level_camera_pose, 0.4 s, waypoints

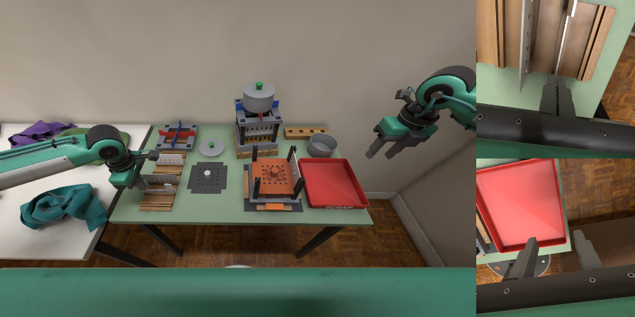R 424 390 341, 0 100 1, 100 0 -1, 48. L -328 515 307, 0 100 0, -1 0 -100, 1. Base. Head 0 50. Camera 576, 0 77 64, 100 0 0
R606597335500600501600500499048 L418629327500600500499500400001 B500500500 E500500

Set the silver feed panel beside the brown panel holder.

L418629326500600500499500400000
